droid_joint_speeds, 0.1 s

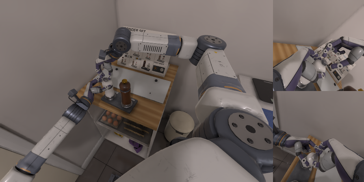R joints 90 57 -85 106 80 -59 29, 575 -194 1043, -5 9 -99, 91 42 0, 32, tips 15 23 124, 23 70 126, 6 70 126, -10 40 66, -21 39 59. L joints 46 14 -67 86 7 -11 127, 577 -187 995, -3 -100 -9, -100 4 -1, 45, tips 16 -14 124, 24 -72 126, 7 -76 125, -10 -43 56, -22 -42 51. Torso joints 706. Base. Head -37 47. Camera 113 -48 1418, 55 -41 -73, -60 -80 0

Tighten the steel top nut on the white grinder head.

[-0.17, 0.06, 0.10, -0.18, 0.43, 0.18, -0.28, 0.67, 0.000, 0.000, 0.000, 0.000, 0.000, 0.000, 0.000, 0.000, 0.000, 0.000, 0.000, 0.000, 0.000, 0.000, 0.000, 0.00, 0.00, 0.00, -0.01, 0.00, 0.00, 0.00, 0.69, 0.000, 0.000, 0.000, 0.000, 0.000, 0.000, 0.000, 0.000, 0.000, 0.000, 0.000, 0.000, 0.000, 0.000, 0.000, 0.000, 0.000, 0.000, 0.00, 0.00, 0.00]
